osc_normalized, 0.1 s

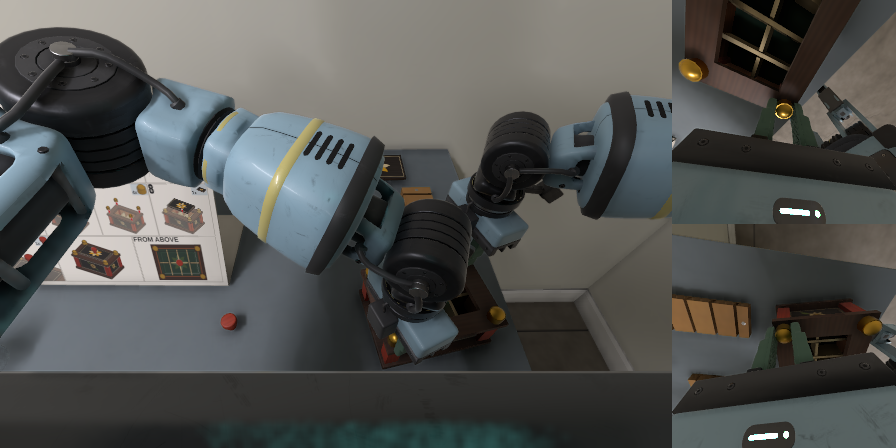R 408 -213 93, 0 0 -100, -93 -36 0, 21. L 264 -83 93, 1 0 -100, -90 -44 0, 22. Base. Head 0 50. Camera 92 0 541, 64 0 -76, 0 -100 0

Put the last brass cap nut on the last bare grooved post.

[0.000, 0.000, 0.000, 0.000, -0.001, -0.178, 0.35, 0.000, 0.000, 0.000, 0.008, 0.002, -0.176, 0.42, 0.000, 0.000, 0.000, 0.000, 0.000]
